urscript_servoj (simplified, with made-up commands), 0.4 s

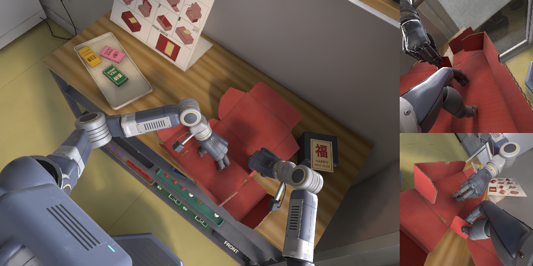R joints 37 71 -76 68 101 -69 -77, 574 -115 888, 25 7 -97, -10 99 5, 0, tips 14 40 124, 20 54 126, 6 52 124, -10 42 56, -22 41 51. L joints 26 57 -67 75 78 -73 -46, 513 25 836, 0 0 -100, -13 99 0, 62, tips 17 -7 124, 25 -84 125, 7 -82 124, -10 -41 65, -21 -40 58. Torso joints 531. Base. Camera 121 -151 1889, 38 23 -89, 65 -76 8
right: servoj([0.6471, 1.2430, -1.3280, 1.1912, 1.7566, -1.2039, -1.3489])
right: rq_move(255)
right: set_thumb([0.014, 0.040, 0.124])
right: set_index([0.020, 0.054, 0.126])
right: set_middle([0.006, 0.052, 0.124])
right: set_ring([-0.010, 0.042, 0.056])
right: set_little([-0.022, 0.041, 0.051])
left: servoj([0.4529, 0.9916, -1.1743, 1.3004, 1.3542, -1.2730, -0.8006])
left: rq_move(92)
left: set_thumb([0.017, -0.007, 0.124])
left: set_index([0.025, -0.084, 0.125])
left: set_middle([0.007, -0.082, 0.124])
left: set_ring([-0.010, -0.041, 0.065])
left: set_little([-0.021, -0.040, 0.058])
set_torso([0.531])
set_base([0.000, 0.000, 0.0000])

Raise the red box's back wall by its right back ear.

right: servoj([0.8054, 1.1392, -1.3857, 1.4514, 1.5817, -1.0017, -1.3744])
right: set_thumb([0.018, 0.067, 0.113])
right: set_index([0.020, 0.038, 0.120])
right: set_middle([0.006, 0.046, 0.121])
right: set_little([-0.021, 0.041, 0.051])
left: servoj([0.4478, 0.9705, -1.1932, 1.2691, 1.3308, -1.2538, -0.8255])
left: rq_move(131)
left: set_thumb([0.015, -0.013, 0.124])
left: set_index([0.024, -0.082, 0.126])
left: set_middle([0.007, -0.082, 0.125])
left: set_ring([-0.010, -0.041, 0.064])
left: set_little([-0.021, -0.039, 0.058])
set_torso([0.529])
set_base([0.000, 0.000, 0.0002])
